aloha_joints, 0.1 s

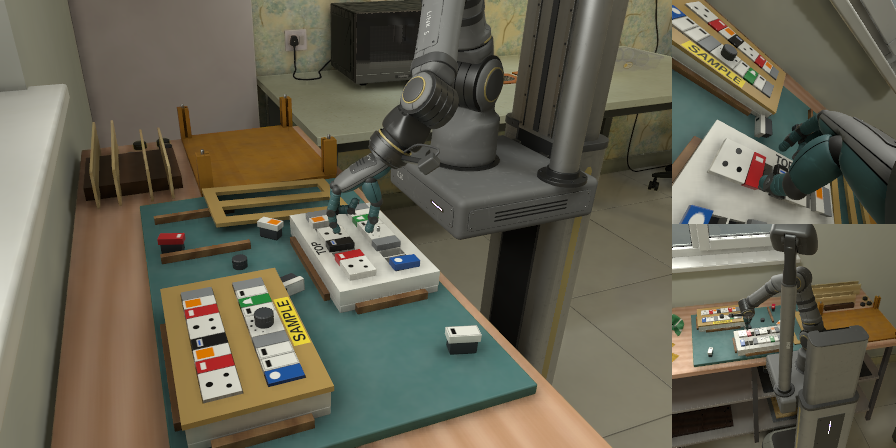R joints -25 16 25 120 -62 47 111, 395 237 918, 0 0 -100, 95 -30 0, 23, tips 13 15 105, 13 64 106, 6 36 62. Torso joints 536. Base. Camera 681 949 1321, -30 -83 -46, -94 34 0
[-0.434, 0.283, 0.433, 2.096, -1.074, 0.814, 1.929, 0.28, 0.013, 0.015, 0.105, 0.013, 0.064, 0.106, 0.006, 0.036, 0.062, 0.536, 0.000, 0.000, 0.000]

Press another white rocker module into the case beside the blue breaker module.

[-0.450, 0.377, 0.405, 1.966, -1.028, 0.940, 1.994, 0.33, 0.013, 0.012, 0.105, 0.012, 0.067, 0.106, 0.006, 0.036, 0.062, 0.536, 0.000, 0.000, 0.000]
